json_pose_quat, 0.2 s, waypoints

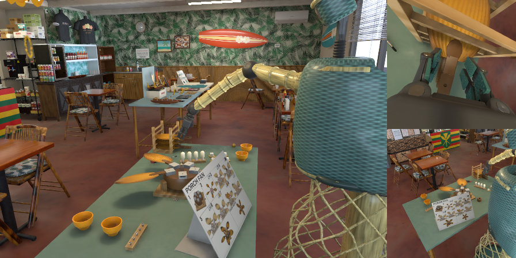R 1000 -498 880, 45 -8 -89, 16 -97 16, 54. Base. Camera 141 1298 1491, 38 -88 -27, -92 -39 -2
{"arm": {"position": [1.000, -0.498, 0.880], "rotation": [0.062, 0.968, 0.095, 0.224], "gripper": 0.054}, "base": [0.000, 0.000, 0.000]}

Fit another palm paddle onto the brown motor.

{"arm": {"position": [1.001, -0.498, 0.880], "rotation": [0.063, 0.968, 0.096, 0.225]}}
